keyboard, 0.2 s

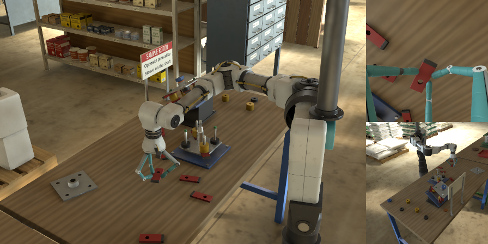R -117 949 1280, -1 100 0, -97 -1 24, 29, tips 0 -27 166, 11 12 164, -13 13 165. Base. Camera 988, -1 48 88, 100 1 0

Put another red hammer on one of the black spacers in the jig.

> d17 r16 w47 e14 x15 middle -1 -1 -1
